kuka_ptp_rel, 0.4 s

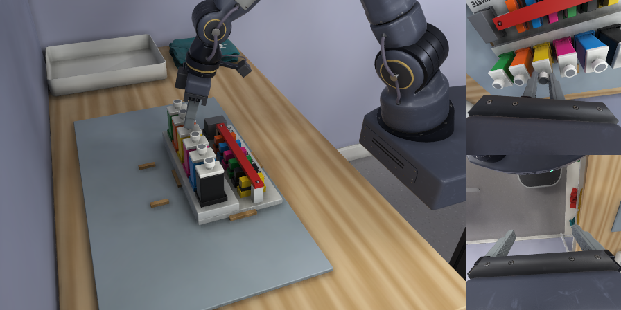R joints -57 19 -6 91 -10 86 53, 308 25 381, 0 0 -100, 0 100 0, 110. L joints 26 18 -51 103 15 33 -12, 216 627 148, 8 23 -97, -94 34 0, 20. Torso joints 563. Base. Camera -573 817 644, 76 -28 -59, -35 -94 0

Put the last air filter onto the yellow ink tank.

R: PTP_REL {A1 -0.02, A2 0.10, A3 0.01, A4 -0.12, A5 0.01, A6 0.05, A7 0.03}
L: PTP_REL {A1 2.90, A2 1.95, A3 2.47, A4 0.55, A5 2.73, A6 -2.27, A7 -2.28}
L: GRIP(10.1)
